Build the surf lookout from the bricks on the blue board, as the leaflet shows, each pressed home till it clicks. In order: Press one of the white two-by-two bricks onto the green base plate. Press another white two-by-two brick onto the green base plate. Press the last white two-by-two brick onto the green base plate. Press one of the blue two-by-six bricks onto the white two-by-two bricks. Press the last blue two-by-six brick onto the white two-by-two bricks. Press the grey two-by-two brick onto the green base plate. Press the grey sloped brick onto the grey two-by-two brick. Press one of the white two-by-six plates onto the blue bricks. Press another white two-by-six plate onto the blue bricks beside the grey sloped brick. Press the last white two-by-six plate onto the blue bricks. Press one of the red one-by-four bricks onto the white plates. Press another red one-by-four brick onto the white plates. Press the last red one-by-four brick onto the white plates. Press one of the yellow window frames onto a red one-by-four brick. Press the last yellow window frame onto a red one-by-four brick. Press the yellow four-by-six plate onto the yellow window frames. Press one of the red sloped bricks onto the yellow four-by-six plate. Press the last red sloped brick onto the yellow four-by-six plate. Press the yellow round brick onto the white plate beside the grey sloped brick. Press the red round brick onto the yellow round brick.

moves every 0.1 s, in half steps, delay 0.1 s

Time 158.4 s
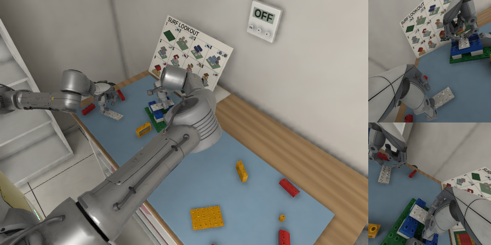C547 R475681446502600500461501592006t517535623i519566623m507548569r489546561e503603344 L419684444500600500457500410011t516469622i518430624m507453580r489456572e321658424

R502500500t501509497i501492497
R500498500t501510497i501491497r500501499
R496500500t501512496i501490496
R496500498t502512496i502490495
R496500496t502511496i502491496
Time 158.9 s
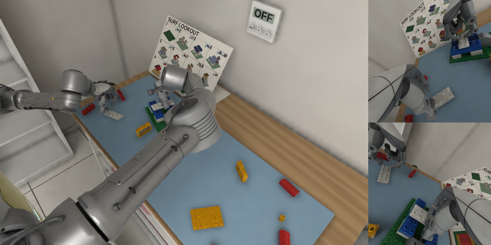C547 R475681446502600499461501592006t517535622i518565624m507548568r489547560e502604344 L419684444500600500457500410011t516469622i518430624m507453580r489456572e321658424

R498502494t502512496i502490495
R500506494t502511496i502491495
R500508496t502512496i502489495
Rt502512496i502489495
R500506496500500500500t502512496
